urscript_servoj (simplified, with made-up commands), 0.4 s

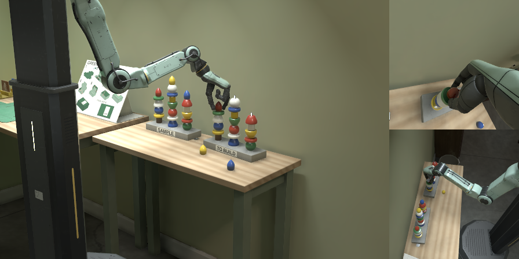R joints 25 12 98 -16 -76 26, 581 -277 189, 0 0 -100, 62 -78 0, 14, tips 13 32 148, 22 77 150, 8 54 76, -13 51 67. Torso joints 777. Camera -1237 -1545 738, 76 59 -28, 61 -79 0
servoj([0.4384, 0.2014, 1.7093, -0.2831, -1.3264, 0.4481])
rq_move(223)
set_thumb([0.013, 0.032, 0.148])
set_index([0.022, 0.077, 0.150])
set_middle([0.008, 0.054, 0.076])
set_ring([-0.013, 0.051, 0.067])
set_torso([0.777])

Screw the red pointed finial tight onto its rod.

servoj([0.4390, 0.1999, 1.7070, -0.2838, -1.3265, 0.4478])
rq_move(200)
set_thumb([0.016, 0.024, 0.148])
set_index([0.020, 0.087, 0.149])
set_middle([0.008, 0.053, 0.082])
set_ring([-0.013, 0.049, 0.073])
